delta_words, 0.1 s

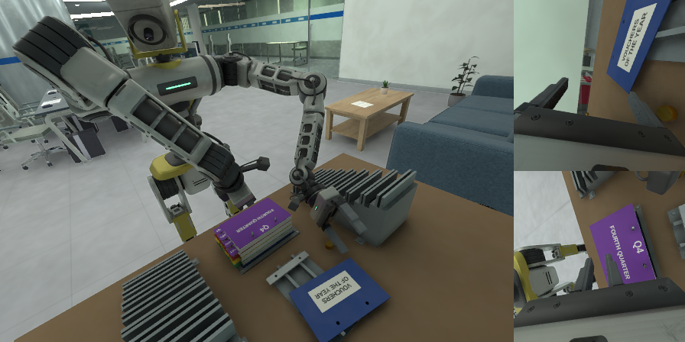R -72 396 487, 16 86 49, 47 37 -80, 22. L 177 457 373, 41 33 -85, -14 94 30, 108. Base. Camera 544, -6 54 84, 99 11 0

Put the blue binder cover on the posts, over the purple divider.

L right 4 down 19 near 8 tipaway 2 tipleft 1 B500500500
